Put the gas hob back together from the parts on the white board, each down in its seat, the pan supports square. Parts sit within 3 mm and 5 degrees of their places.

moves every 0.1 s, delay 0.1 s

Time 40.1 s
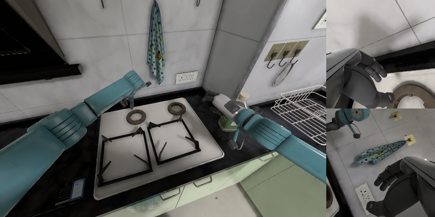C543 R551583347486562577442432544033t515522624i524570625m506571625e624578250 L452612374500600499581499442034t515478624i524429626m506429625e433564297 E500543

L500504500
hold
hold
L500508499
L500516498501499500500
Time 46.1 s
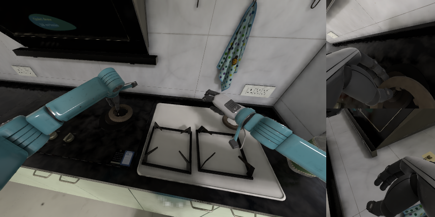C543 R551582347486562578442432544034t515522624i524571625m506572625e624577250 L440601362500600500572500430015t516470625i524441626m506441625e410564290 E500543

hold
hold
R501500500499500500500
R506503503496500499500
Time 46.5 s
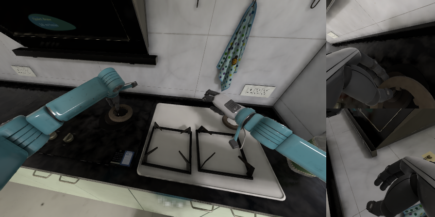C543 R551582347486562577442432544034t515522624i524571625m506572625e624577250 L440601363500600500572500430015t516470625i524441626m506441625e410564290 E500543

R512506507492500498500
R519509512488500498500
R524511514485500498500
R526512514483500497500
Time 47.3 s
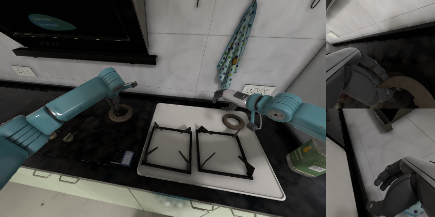C543 R570592357493589545437461567034t515522624i524571625m506572625e629555260 L440601363500600500572500430015t516470625i524441626m506441625e410564290 E500543

R525513515483500498500
R525513515483500498500
R526513516483500497500
R526514516483500497500
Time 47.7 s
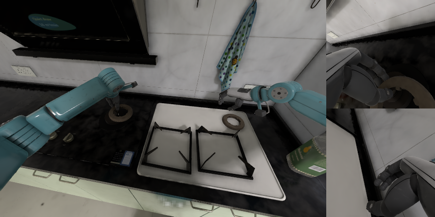C543 R582599363496598521436481575034t515522624i524571625m506572625e624555269 L440601363500600500572500430015t516470625i524441626m506441625e410564290 E500543

R524516515484500497500
R519521512487500497500
R514527508491500498500
R509526504495501499500
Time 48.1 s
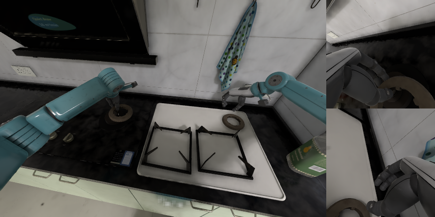C543 R590608368499600501435498576034t515522624i524571625m506572625e614556280 L440601362500600500572500430015t516470625i524441626m506441625e410564290 E500543

R504521501
R501512500
hold
hold
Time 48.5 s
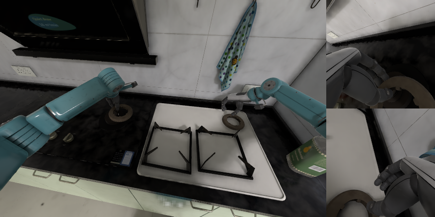C543 R591613368500600500436500577034t515522624i524571625m506572625e613559281 L440601363500600500572500430015t516470625i524441626m506441625e410564290 E500543

hold
R501504501500504499500
R502510502500507499500
R503516502500508500500
R502518502500507500500
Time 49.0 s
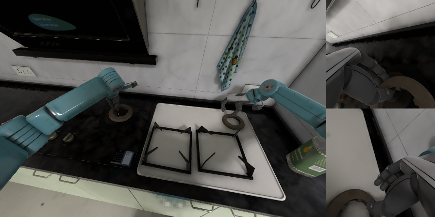C543 R591616368501600500440501580034t515522624i524571625m506572625e613559280 L440601363500600500572500430015t516470625i524441626m506441625e410564290 E500543

R502517501500504500500
R501514500
R500508500
hold
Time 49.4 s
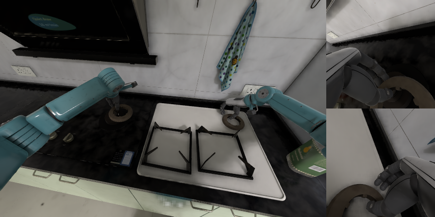C543 R592623369500600500445500584034t515522624i524571625m506572625e611563280 L440601362500600500572500430015t516470625i524441626m506441625e410564290 E500543

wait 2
Rt500505500i500495500m500496500
hold
Ri500495500m500496500
Rt500504500i500495500m500495500
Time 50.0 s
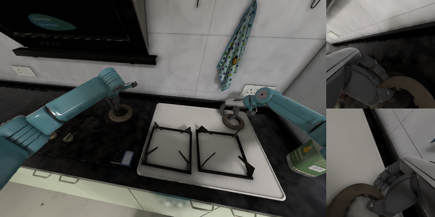C543 R592623369500600500445500584026t516526624i524567625m506568625e611563280 L440601363500600500572500430015t516470625i524441626m506441625e410564290 E500543

Rt499504500i500495500
Ri500495500m500495500
Rt500504500i500494500m500495500
Rt500501500i500499500m500495500
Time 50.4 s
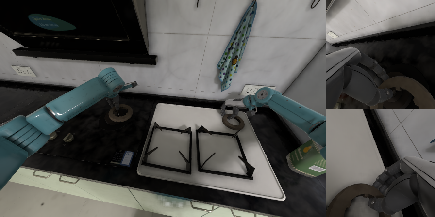C543 R592623369500600500445500584018t515530624i524563626m506563625e611563280 L440601363500600500572500430015t516470625i524441626m506441625e410564290 E500543

Ri500498499m501500500
Rt501509497i499495498m500498498
Rt502518495i498490497m499494497
Rt502523492i498488496m499490496
hold
Ri498487496
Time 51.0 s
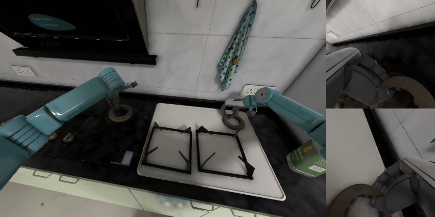C543 R592623369500600500445500584014t515531624i524561626m506561625e611563280 L440601363500600500572500430015t516470625i524441626m506441625e410564290 E500543

R500494500
R500484499
R500472500501500500500e509485497
R499462500
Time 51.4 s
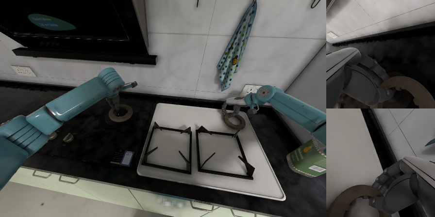C543 R592617369500600500445500584014t515531624i524560626m506561625e613560279 L440601362500600500572500430015t516470625i524441626m506441625e410564290 E500543

R490459499500499500500
R476464497499497500500
R463475495499495500500 Lt502476492i498513496m500508497
R452487495500493500500 L499499500
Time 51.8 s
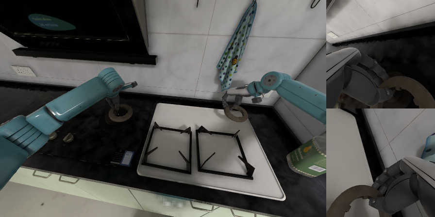C543 R583603368500600500442500581014t515531624i524560626m506561625e615554280 L440601362500600500572500430015t515470625i524441626m506441625e410564290 E500543

R447495494500493500500
R446497494500493500500e488498512
R449497494500493500500 L500498500
R453497495500493500500
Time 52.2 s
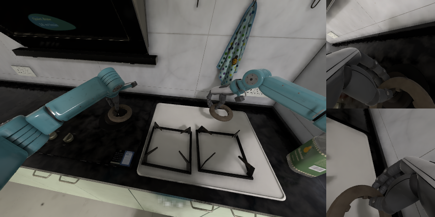C543 R560601365500600501434499575014t515531624i524560626m506561625e610554284 L440601363500600500572500430015t515471625i525441626m506440625e410564290 E500543

R461498496499494500500t503523492i498489496 Lt504475491i497512495
R470498497499496500500
R481498498500498500500
R492499498
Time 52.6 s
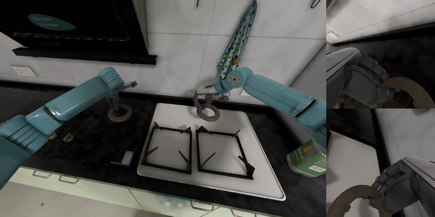C543 R547601364500600500429500570014t515531624i525560626m506561625e606554288 L440601363500600500572500430015t515471625i525441626m506440625e410564290 E500543

hold
hold
hold
B500502500
L500499500 B500507499
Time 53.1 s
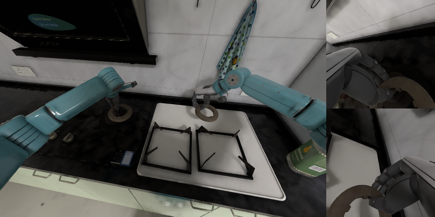C543 R546601363500600501429499570014t515531624i525560626m506561625e605555288 L440601363500600500572500430015t515471625i525441626m506440625e410564290 E500543

B501514497
B502521496
B502529495
B502535494
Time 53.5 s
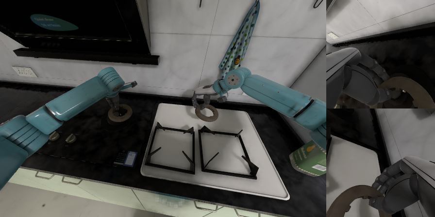C543 R546601363500600501429499570014t515531624i525560626m506561625e603555288 L440601363500600500572500430015t515471625i525441626m506440625e408564291 E500543

B502541493
B503547492
B503552492
Rt504523492i497489496 Lt505475491 B504557491
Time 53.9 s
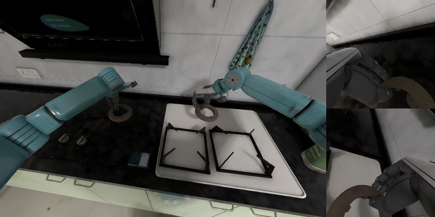C543 R546601363500600501429499570014t515531624i525560626m506561625e602555288 L440601363500600500572500430015t515471625i525441626m506440625e407564291 E500543

B504561490
B504564489
B504566489
B505567488
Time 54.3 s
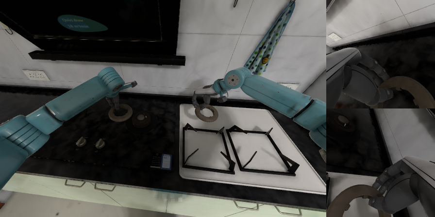C543 R546601363500600501429499570014t515531624i524560626m506560625e601555288 L440601363500600500572500430015t516471625i525441626m506441625e407564291 E500543

B505568488
B504569489
B504569489
B505567489
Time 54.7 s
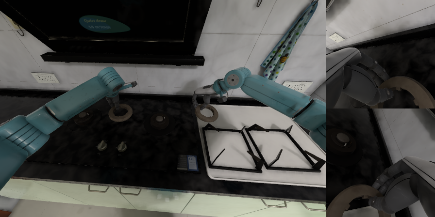C543 R546601363500600501429499570014t515531624i524560626m506560625e601555288 L440601363500600500572500430015t516471625i525441626m506441625e407564291 E500543

B505565489
B504562489
B503558490
B503554491
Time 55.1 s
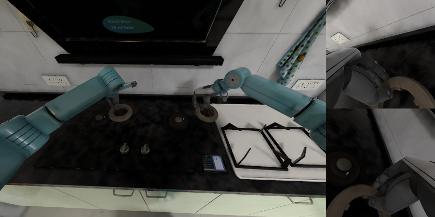C543 R547601363500600501429499570014t515531624i524560626m506560625e602555288 L440601363500600500572500430015t516471625i525441626m506441625e407564291 E500543

B503550492
B503544492
B503538493
B502531495
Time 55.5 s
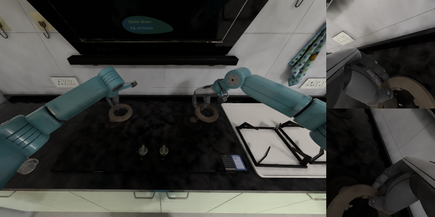C543 R547601363500600501429500570014t515531624i524560626m506560625e604555288 L440601363500600500572500430015t516471625i525441626m506441625e409564291 E500543

B501525496
B501518497
B501511498
hold
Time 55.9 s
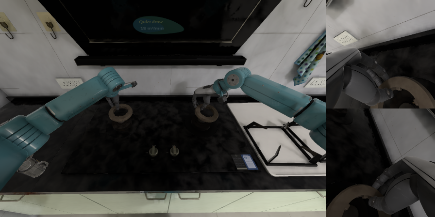C543 R547601363500600501429500570014t515531624i524560626m506560625e605555288 L440601363500600500572500430015t516471625i525441626m506441625e410564290 E500543

hold
hold
hold
hold
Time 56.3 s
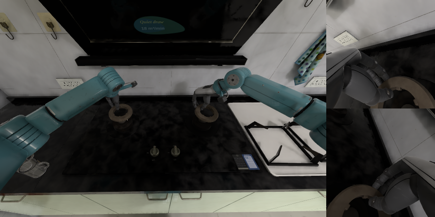C543 R546601363500600501429499570014t515531624i524560626m506560625e605555288 L440601363500600500572500430015t516471625i525441626m506441625e410564290 E500543

R499510499499500501500 L499510497501500500500
R498521499 L499521495502500501500
R498525499499500501500t502523491m499493497 L498525495
R499522500499500501500 L498522497501500500500
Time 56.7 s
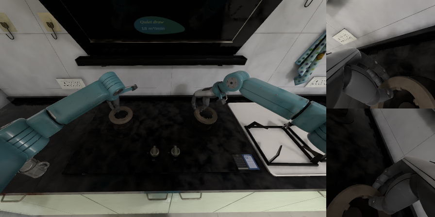C543 R546607363499600500429499570014t515531624i524560626m506560625e604558288 L440607361499600502571502430015t516471625i525441626m506441625e409568288 E500543

R499518499 L499518498501500500500
R499513500 L500513499
R499507501 L500507500
R499503501499500499500 L498504501499500499500
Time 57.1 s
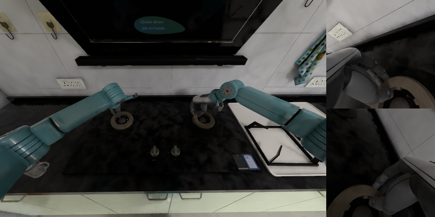C543 R545614363497600499429499570014t515531624i524560626m506560625e603561287 L439614361498600503572503430015t516471625i525441626m506441625e409571287 E500543

R498501501 L498502502499500498500
R498501502499500498500 L498501502
R499500501499500498500 L499500501499500499500
R500500500499500499500 L499500500498500499500
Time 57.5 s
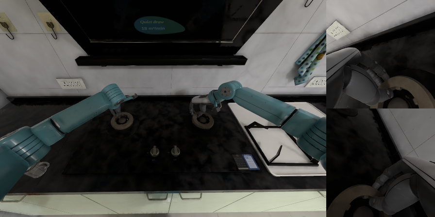C543 R545615364499600498429501570014t515531624i524560626m506560625e601561289 L439615362500600502572501430015t516470625i525441626m506441625e409571287 E500543

R500500500499500499500
R499501500498500499500 L500501500499500499500
hold
hold
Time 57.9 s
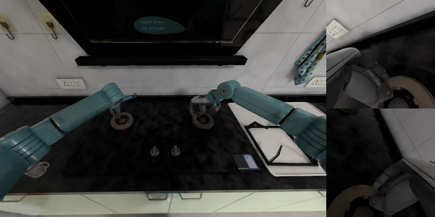C543 R545616364500600496429503570014t515531624i524560626m506560625e600561289 L439615362501600500572499430015t516470625i525441626m506441625e409571287 E500543

hold
R500500500t501512497i499494498m500496499 L500501500t502487497i498507498m500504499
Rt501500500i500499500m500499500 Lt500501500i500501500m500501500
Rt500499500i500501500m500501500 Li500499500m500499500
Rt500499500i500502500m500502500 Lt500501500i500498500m500498500
Rt500499500i500502500m500503500 Lt500502500i500498500m500498500
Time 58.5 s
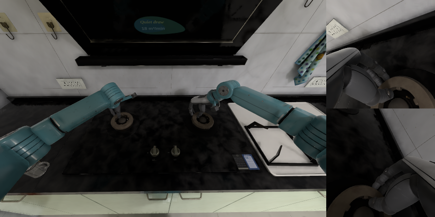C543 R545615364500600496429503570018t515529625i524561626m506562625e600561289 L439615362502600500572499430018t516472625i525439626m507439626e409571287 E500543

Rt500498500i500503500m500503500 Lt500503500i500497500m500497500
Rt500496500i500506500m500504500 Lt500505500i500493500m500494500
Rt500496500i500505500 Lt499505500i499495500
Rt501496500m501502500 L500501500
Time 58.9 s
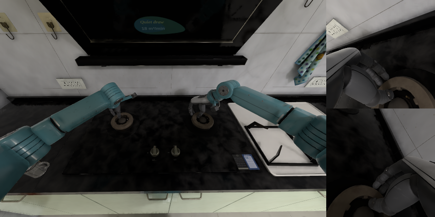C543 R545615364501600496429503570023t515528624i524566626m506565625e600561289 L439615362502600500572499430024t516473624i525434626m507435626e409571287 E500543

Rt501496500m501501500 Li499499499
Rt501496500
Lt498504500
hold
Rt500496501 Lt498505500
hold
R501494500t500495501 L500494499t499501500m500502499
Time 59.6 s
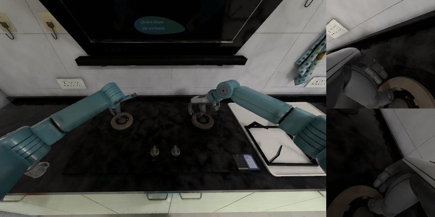C543 R545615364501600496429503570026t515526624i524568626m507567625e600561289 L438615362502600500572499430027t516474624i524432625m507432626e409571287 E500543

R501484500 L501483499t500493499i500503499m500505498
R498476502503500498500t500498500 L506475498503500498500t501484497i499507498m499508497
R494475506506500495500t500503500 L515476494507500494500t502479494i499510497m499510496e493495499
R491481509509500492500 L523482490510500491500t500504501i500498501m500496501
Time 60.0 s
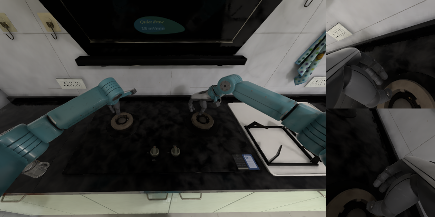C543 R544607365504600500429503570029t515523624i524568626m507567625e600557290 L442607361506600504571499430008t516462621i523438623m506440623e407569287 E500543

R490490512511499489500 L528490488511500489500t499511503i501495502
R489495513513499488500e490491508 L532496487512500487500
R488497514513500488500t500501500 L533498487513500487500
R488497513513500488500 L532497487513500487500
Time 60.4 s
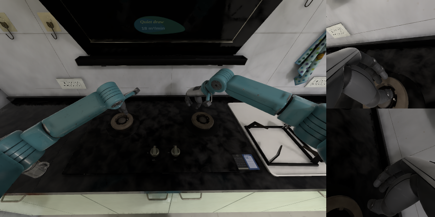C543 R540604371521596518429502571026t515526624i524568626m507567625e596554294 L456604356523595522571500430024t515472624i524434625m506433625e406574283 E500543

R489497513513500488500 L532498487513500487500
R489497514513500488500 L533498487513500487500e503515491
R489498514513499488500 L533498487513500487500e505515492
R489498514513499488500 L533498488513500487500e507517491
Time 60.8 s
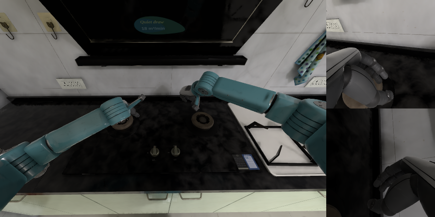C543 R536602378537586536429501570026t515526624i524568626m507567625e590554297 L470602351540583540571500430025t515473624i524434625m506433625e407581280 E500543

R490498513513500488500 L533499488513500487500e510519490
R490497513512500489500 L531499488513500488500e511518490
R491498511511499490500 L528499489512500489500e511517491
R492499509509499492500 L524499491509500491500
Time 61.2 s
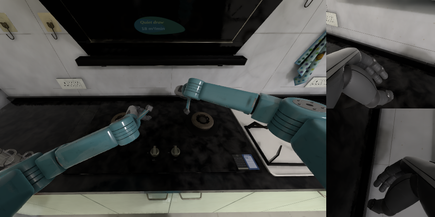C543 R532601383548573548429500570026t515526624i524568626m507567625e584554299 L483601347551568553572500430025t515473624i524434625m506433625e411587277 E500543

R494500507507500494500 L518500493507501493500
R496499505505500496500 L511500496505500495500
L505500498502500498500
hold
